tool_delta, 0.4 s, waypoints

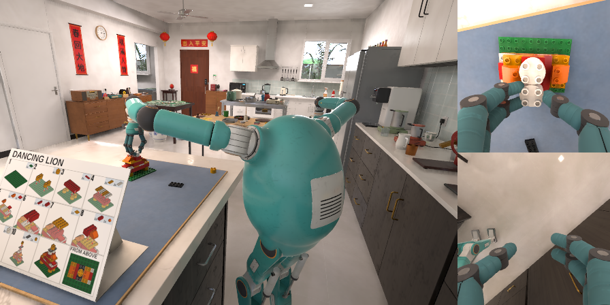R 611 384 1592, 1 100 -1, 86 -1 50, 45, tips 0 -32 146, 12 30 146, -12 31 147. L -440 375 1118, -2 100 -2, 50 3 87, 21, tips 0 19 144, 12 -20 146, -12 -20 146. Base. Camera 502, 1 31 95, 100 -4 0

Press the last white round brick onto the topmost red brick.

R501500497500500500501t500500500i500500500m500500500 L500500502500499500486t500473486i500523491m500524491 B500500500
